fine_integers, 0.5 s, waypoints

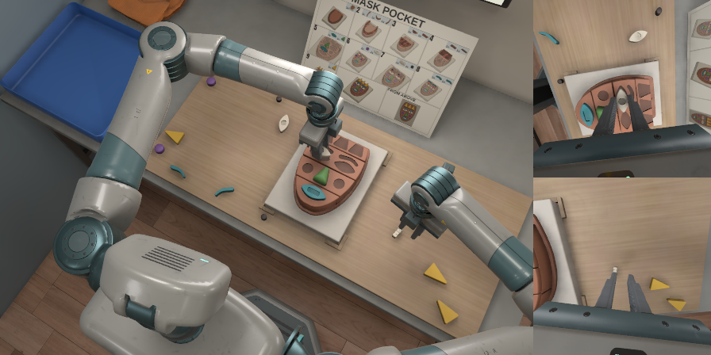R 506 -249 83, 0 0 -100, -25 -97 0, 25. L 574 33 131, 0 0 -100, 100 -1 0, 26. Base. Camera 66 -211 1264, 30 26 -92, 51 -86 -8
50636,-24858,8332,31153,-3900,-73,2544,57375,3297,13081,22300,22088,-56,2620,0,0,0

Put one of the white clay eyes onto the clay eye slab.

50636,-24858,8332,31149,-3902,-70,2544,57273,3469,12281,22300,22092,-52,2034,7,-1,7
